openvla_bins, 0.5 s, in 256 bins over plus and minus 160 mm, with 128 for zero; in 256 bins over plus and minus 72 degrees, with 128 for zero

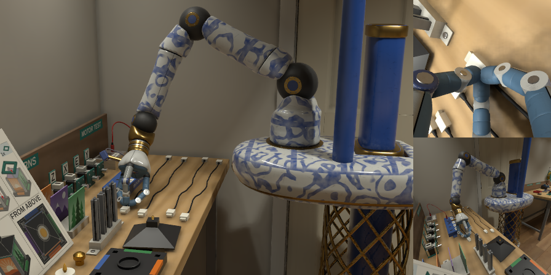R -211 173 1312, -12 85 -51, 12 52 85, 0, tips 0 -9 143, 6 2 142, -7 3 142. Base. Camera 510, 0 -97 -25

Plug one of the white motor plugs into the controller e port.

128 132 129 128 128 128 32 128 114 136 148 141 141 110 139 140 128 128 128
